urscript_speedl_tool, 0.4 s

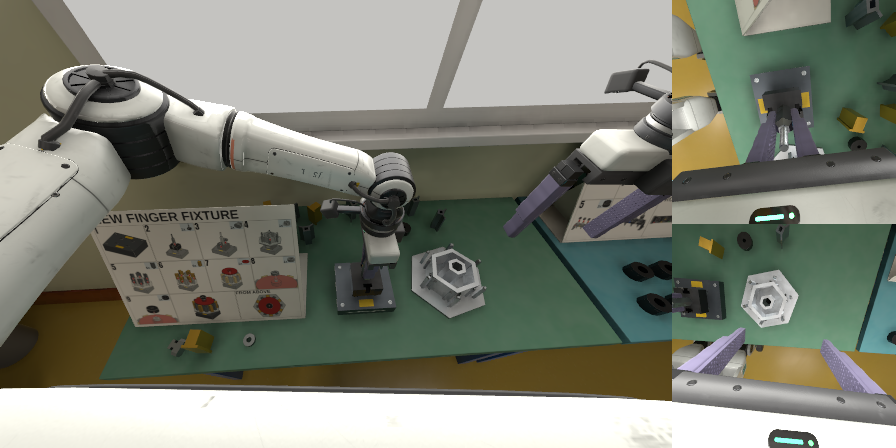R 369 304 228, 0 100 0, 100 0 -1, 128. L 73 467 239, 0 100 1, -6 -1 100, 24. Base. Head 1 52. Camera 601, 0 79 62, 100 0 0

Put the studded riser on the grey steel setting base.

speedl(in_tool([0.000, 0.000, 0.000, 0.00, 0.00, 0.00]), a=5) # right
rq_move(0) # right
speedl(in_tool([0.001, -0.001, 0.023, 0.00, 0.00, 0.00]), a=5) # left
rq_move(255) # left
set_base([0.000, 0.000, 0.000])
set_head([0.00, 0.00])
